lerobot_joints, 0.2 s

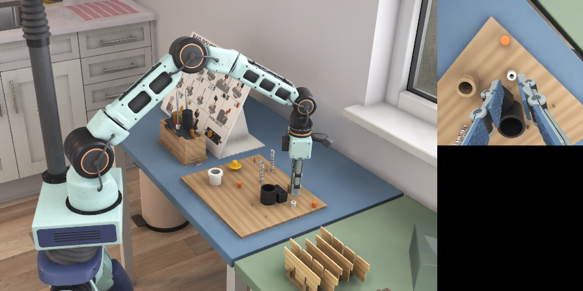R joints -21 47 -20 77 18 59 7, 617 96 70, 0 1 -100, -15 -99 -1, 25. Torso joints 409. Base. Camera 188 -1323 1001, 12 87 -48, 99 -13 1
{"j1.pos": -21.1, "j2.pos": 47.0, "j3.pos": -19.9, "j4.pos": 76.7, "j5.pos": 17.7, "j6.pos": 59.4, "j7.pos": 6.7, "grip.pos": 18, "t1.pos": 408.8, "forward.pos": 0.0, "left.pos": 0.0, "turn_left.pos": 0.0}

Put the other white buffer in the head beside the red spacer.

{"j1.pos": -20.7, "j2.pos": 48.3, "j3.pos": -19.5, "j4.pos": 77.1, "j5.pos": 18.0, "j6.pos": 57.3, "j7.pos": 6.3, "grip.pos": 18, "t1.pos": 408.8, "forward.pos": 0.0, "left.pos": 0.0, "turn_left.pos": 0.0}
